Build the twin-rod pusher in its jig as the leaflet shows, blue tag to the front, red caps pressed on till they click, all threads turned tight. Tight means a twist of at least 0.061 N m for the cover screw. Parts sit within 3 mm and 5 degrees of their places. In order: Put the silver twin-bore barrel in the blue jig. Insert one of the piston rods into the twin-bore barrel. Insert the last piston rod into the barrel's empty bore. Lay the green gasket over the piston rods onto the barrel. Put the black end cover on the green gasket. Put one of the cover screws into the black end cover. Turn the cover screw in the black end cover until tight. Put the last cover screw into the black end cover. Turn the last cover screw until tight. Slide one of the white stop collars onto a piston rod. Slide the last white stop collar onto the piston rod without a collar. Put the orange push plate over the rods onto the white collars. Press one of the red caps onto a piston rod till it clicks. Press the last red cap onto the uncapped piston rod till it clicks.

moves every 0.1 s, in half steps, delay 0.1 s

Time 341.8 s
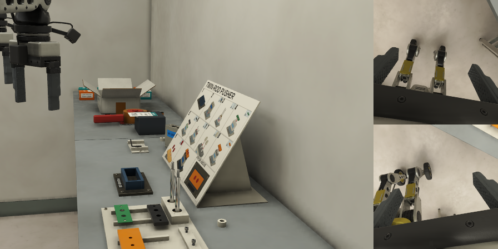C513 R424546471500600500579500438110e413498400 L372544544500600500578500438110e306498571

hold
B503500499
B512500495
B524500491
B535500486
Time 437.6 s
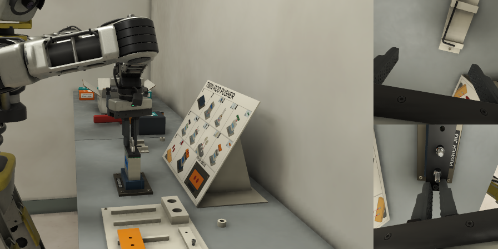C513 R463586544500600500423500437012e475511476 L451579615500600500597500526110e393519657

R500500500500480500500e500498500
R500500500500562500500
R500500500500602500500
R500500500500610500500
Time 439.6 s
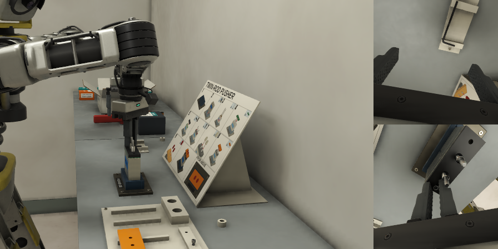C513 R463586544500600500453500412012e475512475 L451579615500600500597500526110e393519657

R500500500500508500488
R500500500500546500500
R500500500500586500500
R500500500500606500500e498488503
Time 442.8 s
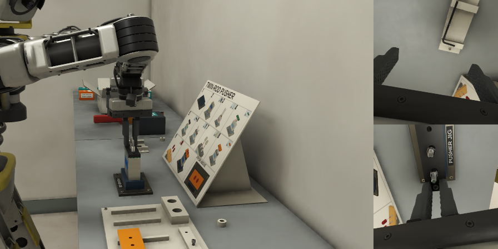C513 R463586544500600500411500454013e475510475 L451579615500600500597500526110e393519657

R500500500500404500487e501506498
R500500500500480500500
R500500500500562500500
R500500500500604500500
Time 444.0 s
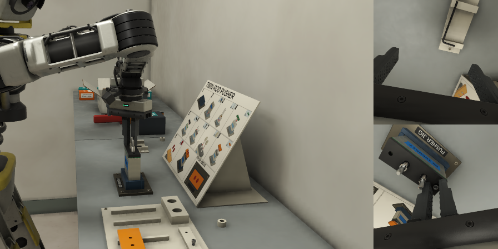C513 R463586544500600500405500532012e474508476 L451579615500600500597500526110e393519657

R500500500500390500500e501506498
R500500500500390500500
R500500500500388500500
R500500500500388500500
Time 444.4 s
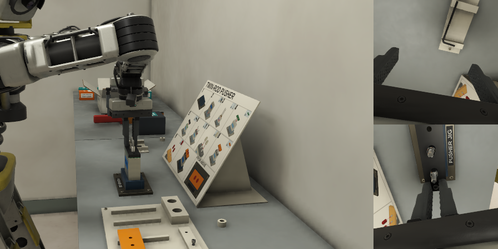C513 R463586544500600500411500454012e474510476 L451579615500600500597500526110e393519657

R501500498500404500488
R500500500500480500500
R500500500500562500500e498490503
R500500500500604500500
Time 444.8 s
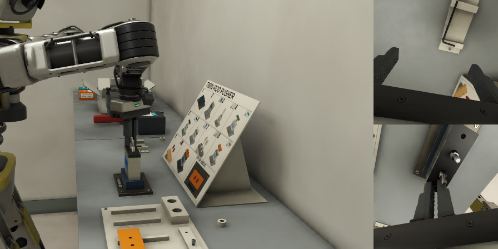C513 R463586544500600500435500424007e475512475 L451579615500600500597500526110e393519657

R500500500500612500500
R500500500500610500500
R500500500500610500500e496484505
R500500500500612500500
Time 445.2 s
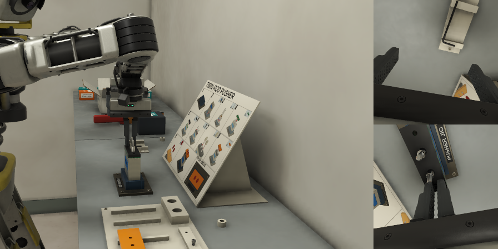C513 R463586544500600500400500496007e474510475 L451579615500600500597500526110e393519657

R500500500500596500510
R500500500500520500506
R500500500500438500500
R500500500500398500500
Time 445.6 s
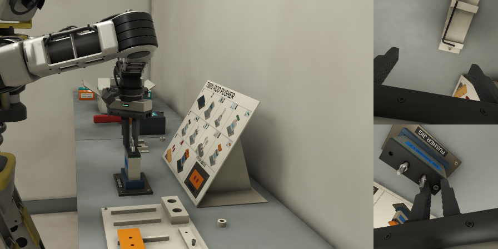C513 R463586544500600500405500532017e474508476 L451579615500600500597500526110e393519657

R500500500500390500500e502508501
R500500500500388500500
R500500500500388500500
R500500500500390500500
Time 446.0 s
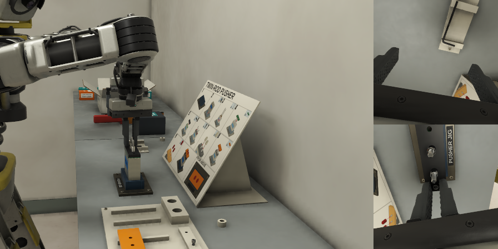C513 R463586544500600500412500453013e475510475 L451579615500600500597500526110e393519657

R500500500500398500500
R500500500500434500500
hold
hold
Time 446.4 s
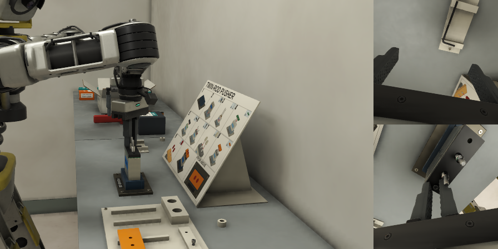C513 R463586544500600500453500412013e475513475 L451579615500600500597500526110e393519657

hold
R500500500500546500487e498488503
R500500500500590500500
R500500500500608500500
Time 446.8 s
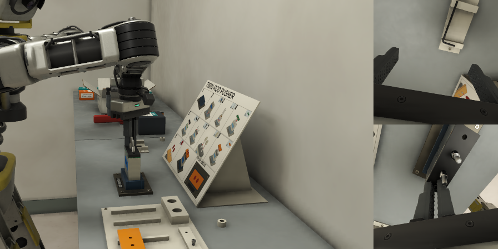C513 R463586544500600500435500424007e475512475 L451579615500600500597500526110e393519657

R500500500500610500500
R500500500500612500500e496486505
R500500500500458500500
hold
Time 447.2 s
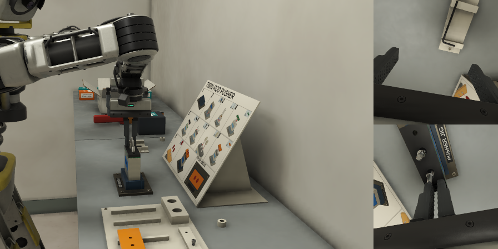C513 R463586544500600500401500486007e474510476 L451579615500600500597500526110e393519657

hold
hold
hold
R500500500500502500510
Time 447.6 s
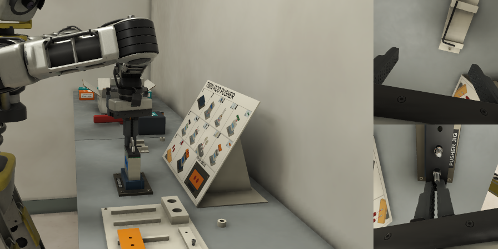C513 R463586544500600500415500448006e475511475 L451579615500600500597500526110e393519657

R500500500500502500506
hold
hold
R500500500500484500500
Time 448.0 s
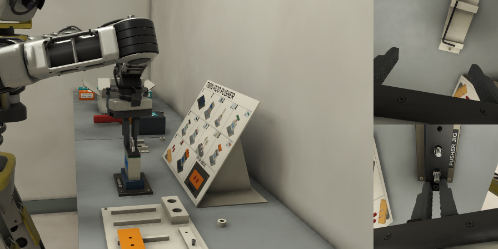C513 R463586544500600500414500449012e475511475 L451579615500600500597500526110e393519657

R500500500500454500500
R500500500500434500500
R500500500500428500500
R500500500500444500500
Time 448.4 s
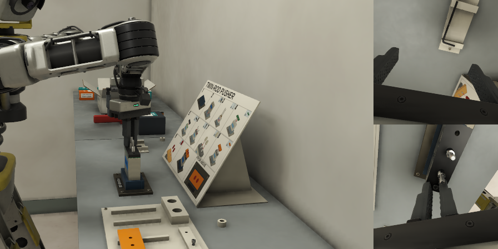C513 R463586544500600500437500422012e475512475 L451579615500600500597500526110e393519657

R500500500500472500500
hold
hold
R500500500500546500488
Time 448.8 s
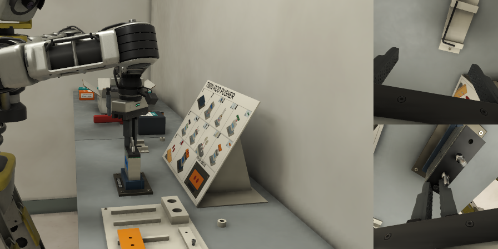C513 R463586544500600500453500412012e475513474 L451579615500600500597500526110e393519657

R500500500500592500500e498486503
R500500500500610500500
R500502500500606500500
R500500500500500500500
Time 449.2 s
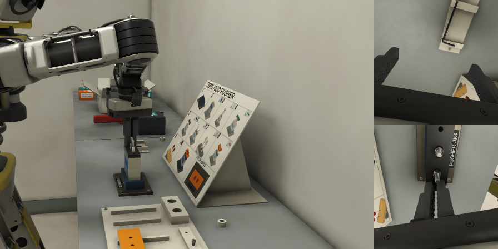C513 R463586544500600500410500456006e475511475 L451579615500600500597500526110e393519657

hold
hold
hold
hold
R500500500500500500510
